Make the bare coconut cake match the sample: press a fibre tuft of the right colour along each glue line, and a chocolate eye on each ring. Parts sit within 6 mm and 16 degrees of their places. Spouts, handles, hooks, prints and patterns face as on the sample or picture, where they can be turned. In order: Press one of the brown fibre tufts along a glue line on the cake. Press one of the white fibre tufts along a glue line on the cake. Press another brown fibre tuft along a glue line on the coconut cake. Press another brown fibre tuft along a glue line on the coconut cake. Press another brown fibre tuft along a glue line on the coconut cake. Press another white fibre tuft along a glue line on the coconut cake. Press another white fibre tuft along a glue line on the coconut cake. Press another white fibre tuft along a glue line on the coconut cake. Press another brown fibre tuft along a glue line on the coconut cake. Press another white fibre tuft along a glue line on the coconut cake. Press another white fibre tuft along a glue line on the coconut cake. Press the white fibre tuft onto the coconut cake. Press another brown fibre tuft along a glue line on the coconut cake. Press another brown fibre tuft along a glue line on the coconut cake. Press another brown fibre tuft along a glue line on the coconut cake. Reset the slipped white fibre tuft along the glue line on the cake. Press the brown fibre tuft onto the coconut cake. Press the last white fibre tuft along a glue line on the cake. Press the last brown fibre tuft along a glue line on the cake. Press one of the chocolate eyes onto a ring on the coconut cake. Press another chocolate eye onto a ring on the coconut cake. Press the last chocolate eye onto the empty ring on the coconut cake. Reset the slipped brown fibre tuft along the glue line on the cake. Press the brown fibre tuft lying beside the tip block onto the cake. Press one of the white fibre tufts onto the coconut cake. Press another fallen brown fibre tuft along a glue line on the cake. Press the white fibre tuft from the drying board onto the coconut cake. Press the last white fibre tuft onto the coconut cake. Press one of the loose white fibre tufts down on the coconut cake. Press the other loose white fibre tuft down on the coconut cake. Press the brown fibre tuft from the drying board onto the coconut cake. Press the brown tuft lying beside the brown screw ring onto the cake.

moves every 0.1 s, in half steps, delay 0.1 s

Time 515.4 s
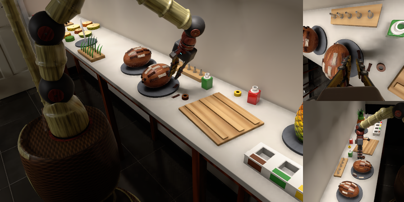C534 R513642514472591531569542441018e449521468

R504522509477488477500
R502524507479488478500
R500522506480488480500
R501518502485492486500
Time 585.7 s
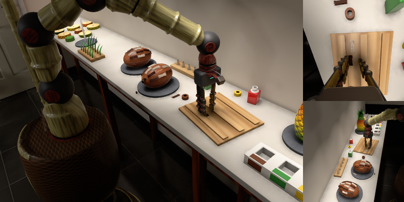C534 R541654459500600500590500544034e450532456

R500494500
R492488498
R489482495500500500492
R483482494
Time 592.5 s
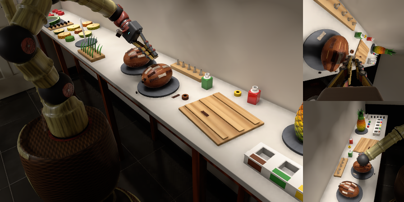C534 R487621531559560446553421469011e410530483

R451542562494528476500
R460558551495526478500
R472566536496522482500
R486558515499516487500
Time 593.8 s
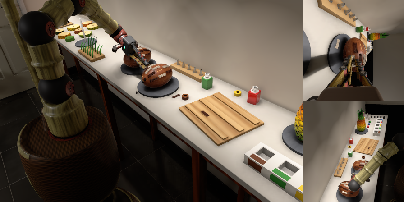C534 R478639543555544430526410464011e415547510

R499496496
R500496494
hold
hold
hold
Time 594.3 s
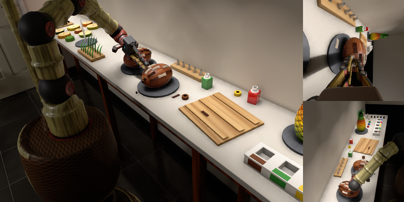C534 R478639543555544430526410464011e415547510

R507500487
R514502479
R511500480
R505500489
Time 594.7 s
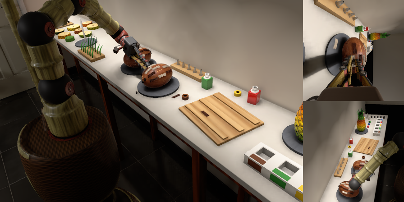C534 R481639540555545430526411464011e415546508

Re499528496
Re501528496
Re500520500
hold
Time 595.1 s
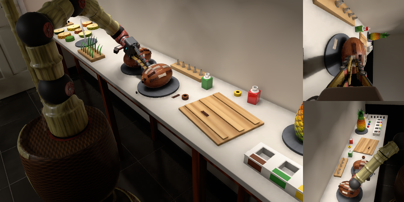C534 R481639540555544430526410464011e415547508

hold
hold
R502500494500502500507
hold
hold
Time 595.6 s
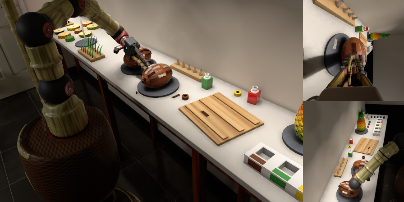C534 R481639540555544429526410464011e415548508

hold
hold
hold
hold
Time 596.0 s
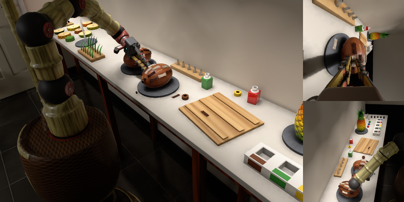C534 R481639540555544429526410464018e415548508

R499498496
R499496498
hold
hold
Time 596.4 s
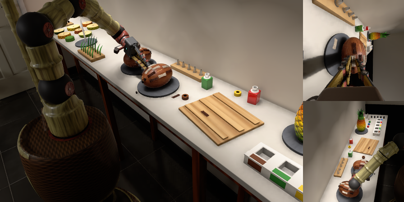C534 R481639540555544429526410464018e415548508

R493492504
R489488512
R496488515505506497500
R507490514509512496532
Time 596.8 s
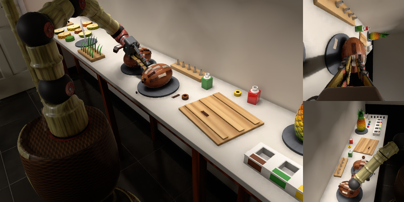C534 R480638542555544429526410464018e415548508

R517492515514518495500
R521492516518522494500
R524490519520526495500
R525490517520528495500
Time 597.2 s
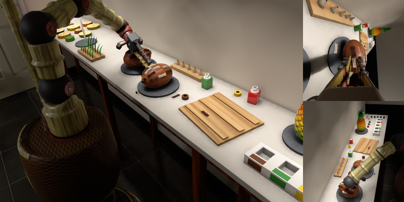C534 R483637546546551427515414451018e420550512

R523492516520528493500
R521494514520528493500
R522494512522528493500
R524494512522528493500
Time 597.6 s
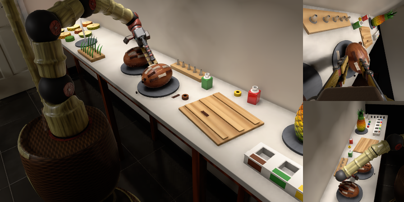C534 R489636550532560427499423437046e426551514

R522494512520528493500
R520496509520528493500
R520498509520528493500
R520498509522528493500
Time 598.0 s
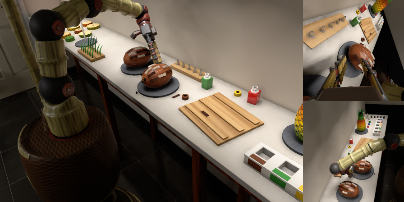C534 R494636553520570431480434427050e432552514

R521498507522530493500
R519498507522530493500
R519500507520528493500
R519502507520528493500
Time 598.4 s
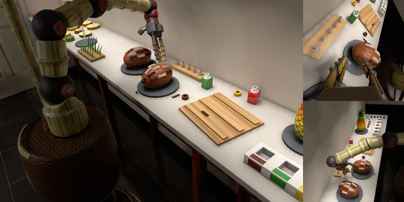C534 R498636556509580440460448425050e436552512

R517504506522528493500
R517504505522528493500
R515506504520528493500
R514512502520528493500
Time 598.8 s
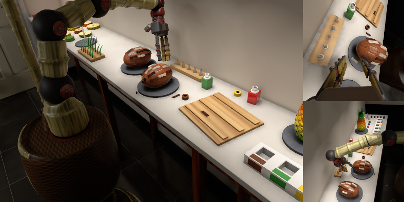C534 R502638558502588452442462428050e440551509

R507516498522528493500
R502514492522528493500
R493516488522528493500
R489514485522528493500
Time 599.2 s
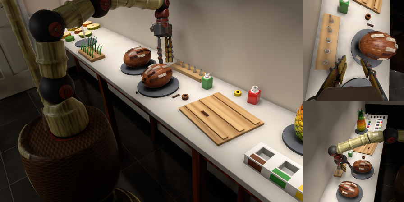C534 R504642557497594467426476438050e439549502

R484512483520528493500
R482512481520530493500
R481512478522530493500
R479510478522528495500
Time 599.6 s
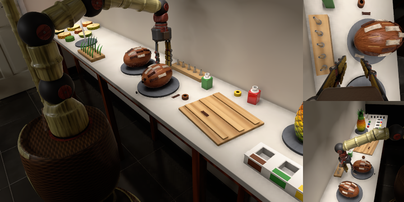C534 R501646555497598480414487451050e435546494

R476508479520526495500
R478510482516522494500
R483508485512516495500
R488506489509512498500
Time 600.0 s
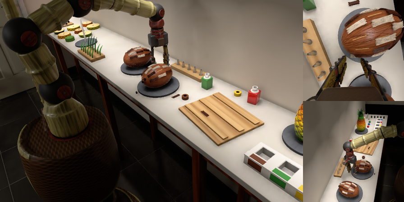C534 R496649550500600497405499469050e426542482

R494502492506508500500
R497500495
hold
hold
